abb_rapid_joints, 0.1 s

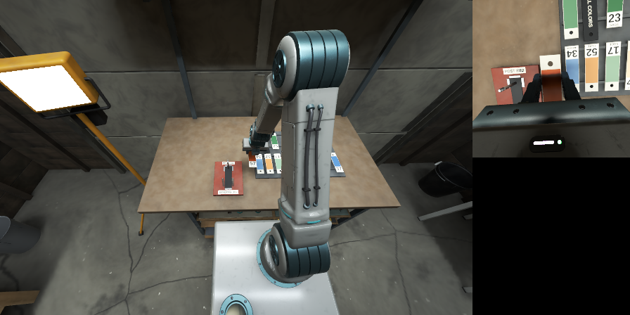R joints -6 30 1 129 13 2 -6, 513 56 131, 32 5 -94, 0 -100 -6, 35. Torso joints 553. Base. Camera -3 148 795, 59 -2 -81, -3 -100 0
MoveAbsJ [-5.9,29.7,0.9,129.0,12.5,2.2,-5.5], vmax, fine, tool0;
g_MoveTo 34.7;
Set_torso [553.4];
Set_base [0.0,0.0,0.0];

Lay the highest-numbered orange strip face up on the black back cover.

MoveAbsJ [-18.9,29.2,-3.7,131.5,16.8,0.2,-0.1], vmax, fine, tool0;
g_MoveTo 24.9;
